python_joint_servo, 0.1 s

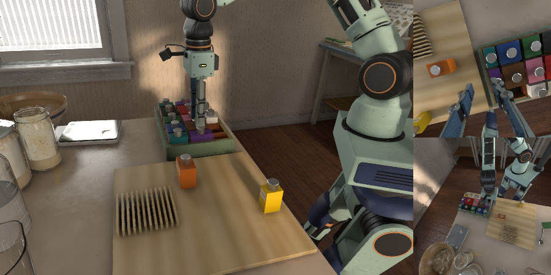R joints 41 41 69 105 -43 65 13, 492 70 146, 0 -1 -100, 50 -86 1, 41. Torso joints 426. Base. Camera 291 762 480, 21 -85 -49, -97 -25 2
arm.servo_j([0.717, 0.716, 1.211, 1.831, -0.750, 1.143, 0.235])
arm.gripper.move(0.041)
torso.move(0.426)
base.move(0.000, 0.000, 0.000)

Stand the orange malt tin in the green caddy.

arm.servo_j([0.578, 0.732, 1.188, 1.805, -0.753, 1.140, 0.340])
